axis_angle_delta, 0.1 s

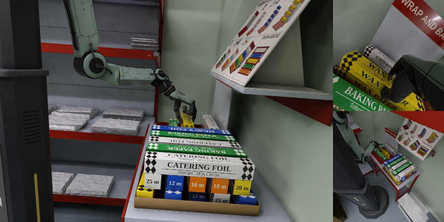R 598 -178 879, 11 -14 -98, 61 -77 18, 25, tips 20 27 149, 19 87 150, 8 54 76, -13 51 68. Base. Camera -382 -790 1210, 77 59 -25, 62 -78 7

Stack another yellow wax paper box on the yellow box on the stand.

position: 0.0 0.0 -0.5; rotation: -0.26 -0.96 -0.05 0.2; gripper: 0.9; thumb: 0.1 1.7 -0.3; index: 0.3 -1.4 -0.2; middle: 0.0 0.0 0.0; ring: 0.0 -0.1 0.0
base: 0.0 0.0 0.0
